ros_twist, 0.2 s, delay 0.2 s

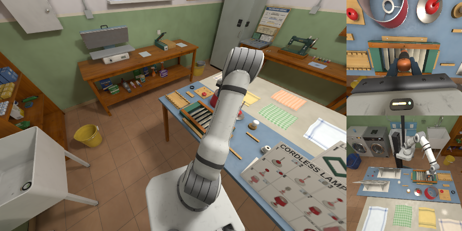R 519 -418 229, 0 0 -100, -92 -40 0, 31. Base. Camera -2 126 772, 63 -21 -75, -32 -95 0

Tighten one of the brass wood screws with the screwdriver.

twist: {linear: {x: -0.003, y: 0.000, z: -0.005}, angular: {x: 0.02, y: 0.02, z: -2.12}}
gripper: {position: 0.001}
cmd_vel: {linear: {x: 0.000, y: 0.000}, angular: {z: 0.00}}
